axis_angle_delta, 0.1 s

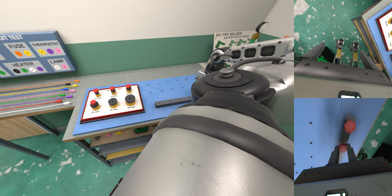R 85 -588 834, 0 0 -100, -98 20 0, 24. L 360 136 1057, 0 0 -100, 0 -100 0, 110. Base. Head -53 46. Camera 88 -65 1215, 42 -56 -72, -80 -60 0

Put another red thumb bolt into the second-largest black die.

right position: 0.0 0.0 1.0; gripper: 0.1
base: 0.0 0.0 0.0
head: 0.1 0.0
